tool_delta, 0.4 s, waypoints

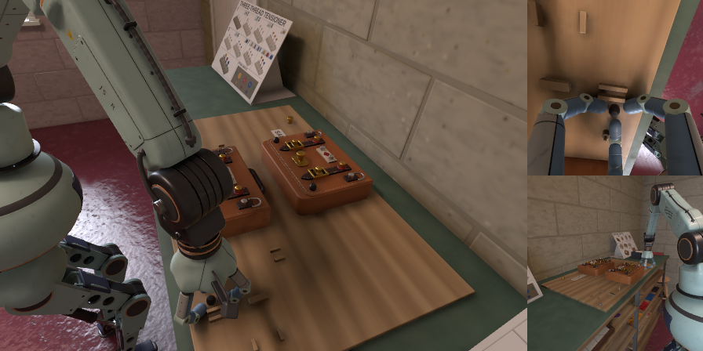R -76 492 272, 1 100 -1, -100 1 -1, 26, tips 0 -21 133, 18 10 133, -18 11 132. Base. Camera 503, 2 63 78, 100 -3 0

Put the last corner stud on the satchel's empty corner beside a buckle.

R498503499500500496482t500508496i490494494m509494494 B500500500
